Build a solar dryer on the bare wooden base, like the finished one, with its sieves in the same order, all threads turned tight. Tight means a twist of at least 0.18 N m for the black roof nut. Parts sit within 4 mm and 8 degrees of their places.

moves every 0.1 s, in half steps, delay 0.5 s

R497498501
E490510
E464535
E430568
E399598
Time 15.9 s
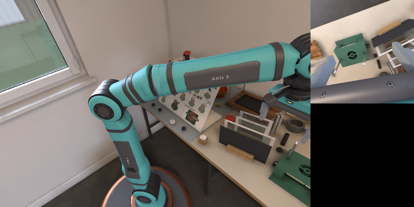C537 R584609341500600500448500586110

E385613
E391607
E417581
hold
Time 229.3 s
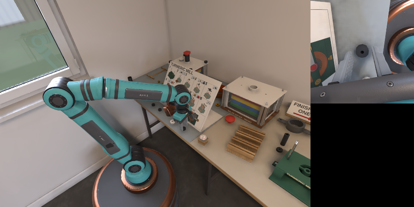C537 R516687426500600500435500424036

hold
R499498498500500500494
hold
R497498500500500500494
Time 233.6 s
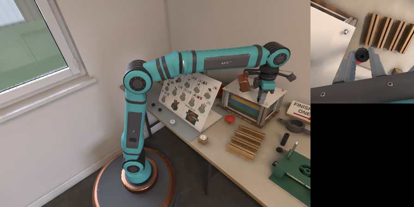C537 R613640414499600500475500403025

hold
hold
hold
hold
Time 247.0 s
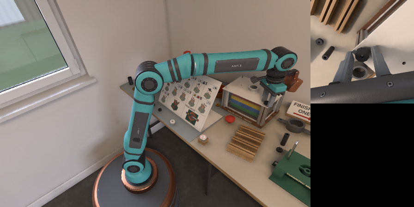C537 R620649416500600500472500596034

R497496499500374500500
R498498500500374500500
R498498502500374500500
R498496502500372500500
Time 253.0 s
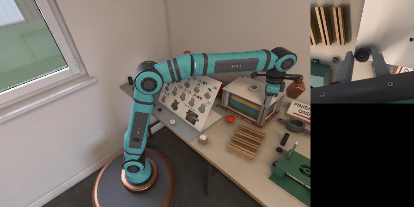C537 R619650416500600500529500596034

R497496501500374500500
R497498500500374500500
R497498499500374500500
R496498502500374500500
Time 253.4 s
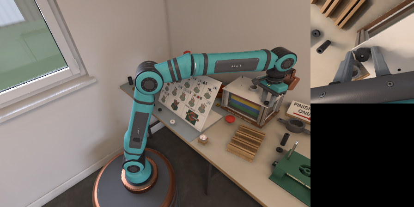C537 R620650416500600499453500588034

R496496501500372500500
R496496502500372500500
R498496500500372500500
R498498499500374500500
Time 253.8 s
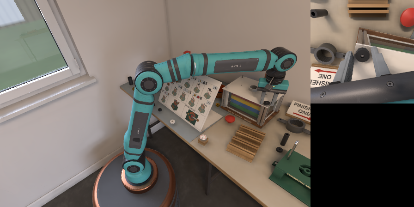C537 R620650416500600500405500531034

R497498501500374500500
R497498500500380500500
R498496501500416500500
R498496501
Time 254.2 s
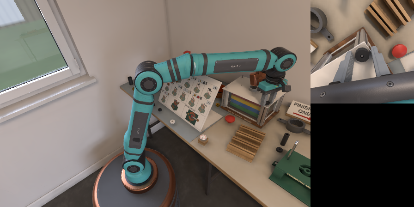C537 R619649416500600500411500455034

hold
hold
hold
R496496501500542500485
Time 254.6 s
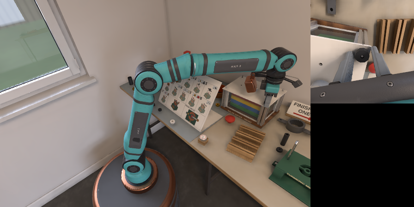C537 R619650416500600500466500406034

R496496501500586500500
R496496501500620500500
R496496502500626500500
R497496500500626500494
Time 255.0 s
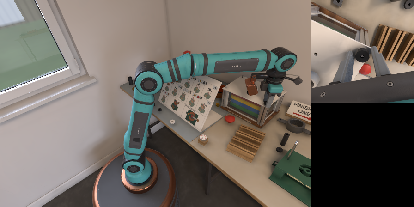C537 R620650416500600500476500403034

R497496500500628500500
R497496501500628500500
R497496501500628500500
R498496502500626500500
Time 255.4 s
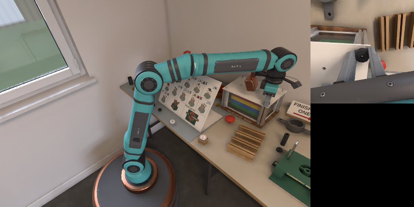C537 R619650416500600500425500434024

R498496500500626500500
R498496500500626500500
R498496501500628500500
R498496501500628500500
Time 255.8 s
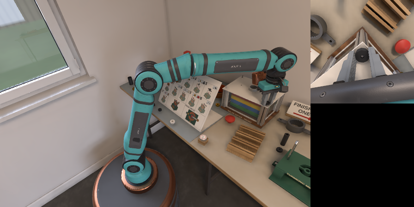C537 R619650416500600500400500505024

R499496501500628500500
R497496501498626499500
R497496501498626499500
R498496500498626500500
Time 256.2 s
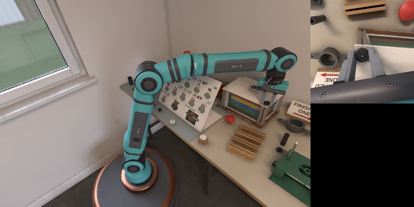C537 R619650416500600500432499574024

R498496500500626500500
R498496500500626500500
R498496501500628500500
R496496501498628501500
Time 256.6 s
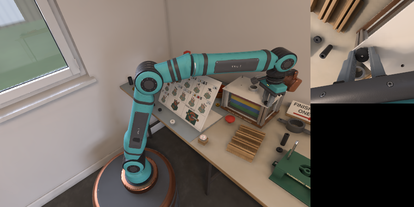C537 R619650416500600500504500600024

R496496502499628501500
R497496501499626502500
R497496501500626500500
R498496502500626500500
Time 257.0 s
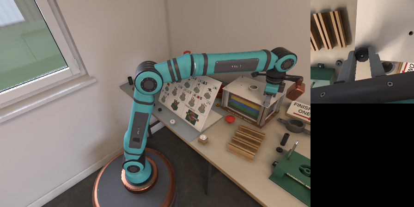C537 R620650416500600501573500569023

R498496502500626500500
R498496500500628500500
R498496501501620502500
R498496501501584502500
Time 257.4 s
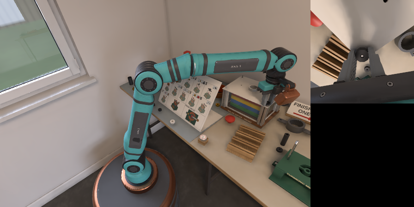C537 R619650416500600500600500498023

R499498501501534501511
R499498502500468500500
R499498502500416500500
R497496500500384500500
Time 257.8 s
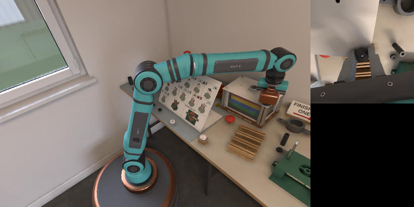C537 R619650416500600500570500429023

R496496501500374500500
R496496500500374500500
R496498501500372500500
R498498500500372500500
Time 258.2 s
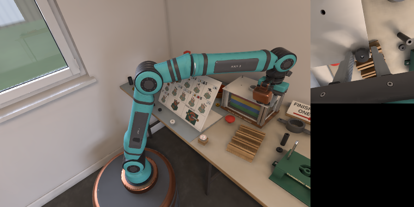C537 R620650416500600500573500431034

R498498500500372498500
R498496500500374498500
R496496500501374498500
R497496501500374500500
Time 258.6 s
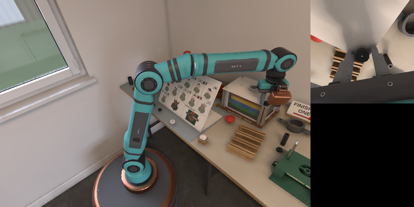C537 R619650416500600500600500501034

R497498500500374500500
R498496501500374500500
R498496501500374500500
R496496501500372500500
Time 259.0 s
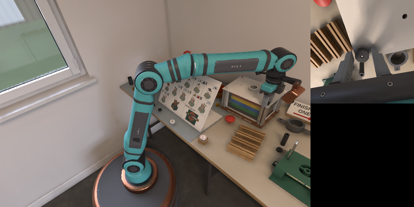C537 R619650416500600500570500571034

R496498500500372500500
R496498501502372500500
R497496501503374499500
R499496502501374498500
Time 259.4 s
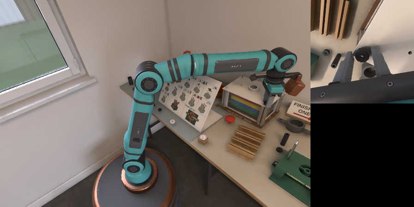C537 R620650416500600500500500600034

R497496500500374500500
R497498499500374500500
R498498501500374500500
R498498500500374500500
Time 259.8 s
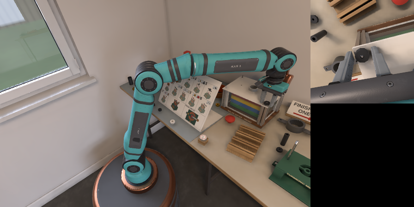C537 R619650416500600500430500571034

R498496500500372500500
R498496500500372500500
R497496501500374500500
R497496501500374500500
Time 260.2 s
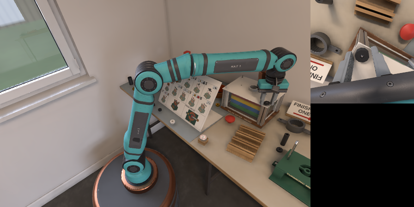C537 R619650416500600500400500502034

R496496502500380500500
R497498500500416500500
R498498501500458500500
hold
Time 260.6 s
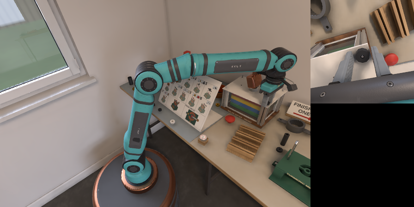C537 R620650416500600500428500431034

hold
R496496501
hold
hold
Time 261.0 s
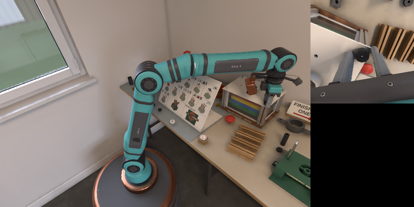C537 R619650416500600500475500403034

R498498500500542500484
R498498500500584500500
R498498501500618500500
R498496501500624500500
R497496500500624500500
R497496500500624500500
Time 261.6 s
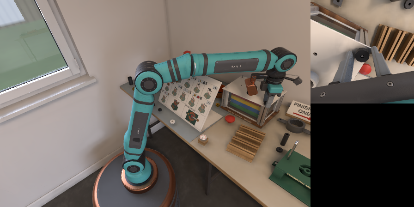C537 R619650416500600500475500403034

R497496501500624500500
R497496501500624500500
R498496502500624500500
R498496500500624500500
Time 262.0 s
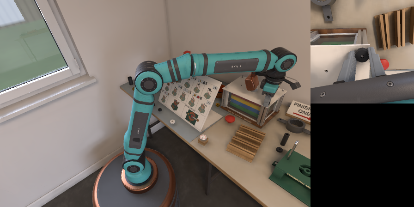C537 R619650416500600500420500440024

R498496500500624500500
R498496501500624500500
R498496501500624500500
R497496500500624500500
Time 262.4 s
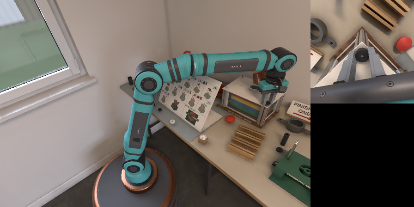C537 R619650416500600500401500511024

R497496501500624500500
R497496501498624499500
R498496500498624500500
R498496500498624500500
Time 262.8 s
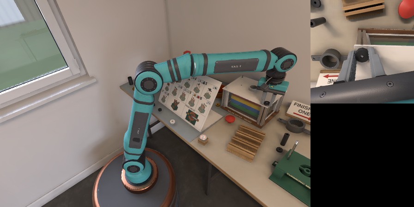C537 R619650416500600500436500577024

R498496500500624500500
R498496501500618500500
R498496501500582500500
R497496500500542500500
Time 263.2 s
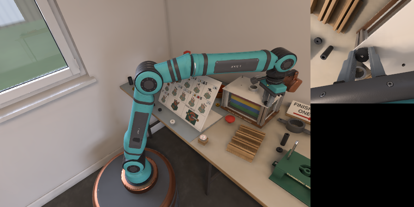C537 R619650416500600500506500600024

hold
hold
hold
R497496500500524500490
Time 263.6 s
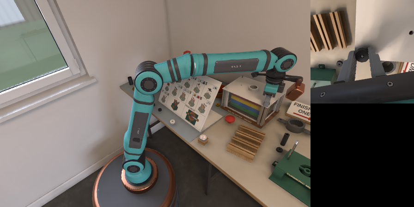C537 R619650416500600500572500569024

R497496500500546500500
R497496500500564500500
R497496501500564500500
R497496501498546499500
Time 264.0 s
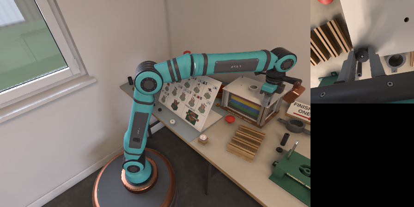C537 R619650416500600500579500562024

hold
hold
R498496501500504500500
hold
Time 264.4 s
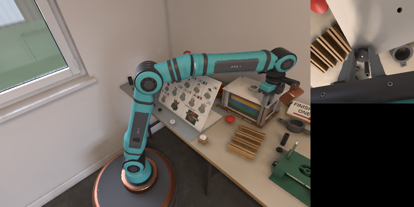C537 R619650416500600501594500535023

hold
R498496499500526500500
R498496499500548500500
R498496500500566500500
R498496500500566500500
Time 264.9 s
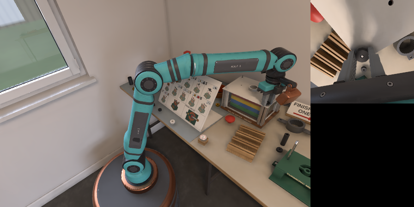C537 R619650416500600500597500526023

R498496502500548500500
R498496502500526500500
hold
hold
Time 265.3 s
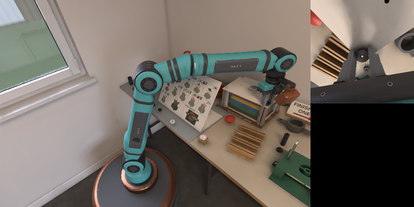C537 R619650416500600500600500510024

hold
R498496500500500500512
hold
hold
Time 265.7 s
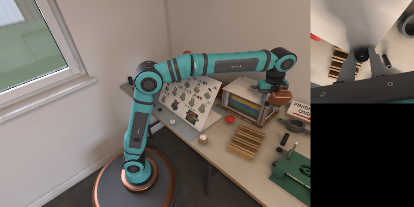C537 R619650416500600500599500484025

hold
hold
hold
R496484501
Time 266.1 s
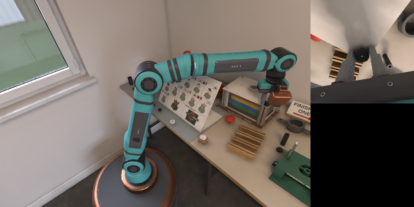C537 R620650416500600500599500484037

R496472501
R490458500
R479456497
R448464492
R418478485500496500500
R385498479500494500500
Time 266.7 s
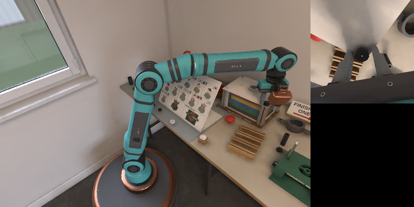C537 R619648416499600500599500484037

R366510475500490500500
R355522475500490500500
R351524476500488500500
R349528481500486500500
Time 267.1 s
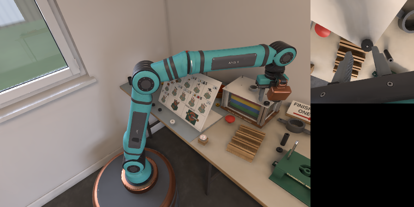C537 R612642415500600500599500484037

R348528489500486500500
R347530498500484500500
R350530508498484500500
R351532519498484500500
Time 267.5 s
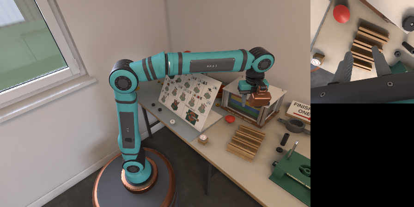C537 R588645411500600500600500490037

R352532531500484500500
R355534541500484502500
R360534552500484502500
R365534565500484502500
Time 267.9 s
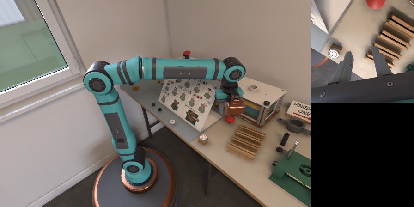C537 R562651410500600500600500500037

R370534576500484500500
R377532586502482500500
R385532595502484500500
R398530598502484502500
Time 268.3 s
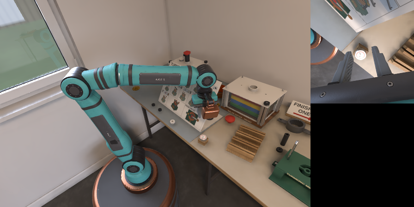C537 R537658416500600500600500509037

R407528600502486502500
R418526601502488502500
R423524603502488500500
R429524605502490501500
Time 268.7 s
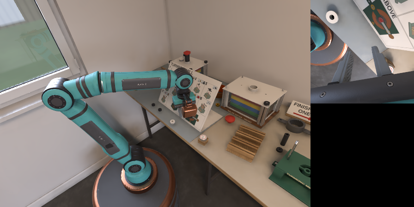C537 R515664431501600500598500519037

R431524605502490501500
R433526605502492501500
R437532600502492501500
R443538591
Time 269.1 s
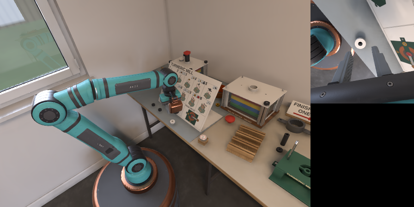C537 R499669448500600499596500527037

R460538567
R475530540
R491518518
hold
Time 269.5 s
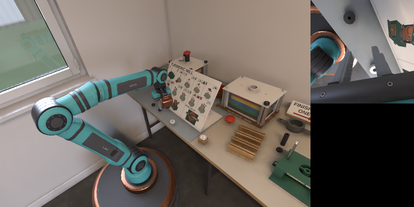C537 R487674466501600499595499532037

R499500502
hold
hold
hold
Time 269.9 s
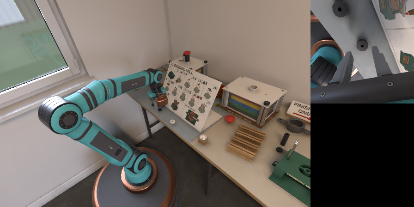C537 R482680475501600499594500534037

hold
R501500498
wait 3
R498506499
R498514499
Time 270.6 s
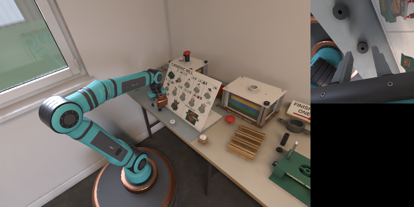C537 R482681475500600500594500533037

R498528499
R500534500
R499534502
R500524500
R498514499
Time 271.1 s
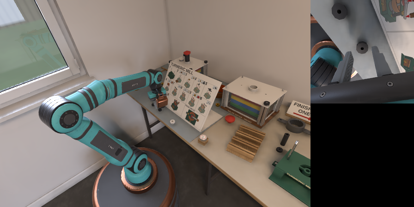C537 R482682475500600500594500533037

R498504499500502500500
R498500499
hold
hold
